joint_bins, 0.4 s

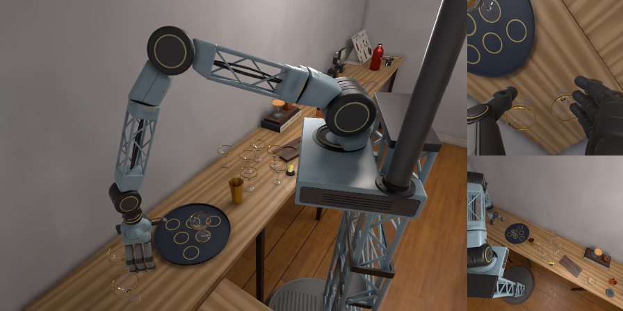R joints -11 64 15 95 -32 25 -64, 683 254 183, -1 0 -100, -36 93 0, 107, tips 0 -66 176, 30 64 178, 0 64 178, -30 64 178. Torso joints 924. Camera 172 817 1072, 22 -79 -58, -97 -24 -5

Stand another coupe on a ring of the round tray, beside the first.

116 150 141 82 128 156 109 180 128 128 128 128 128 128 128 128 128 128 128 128 128
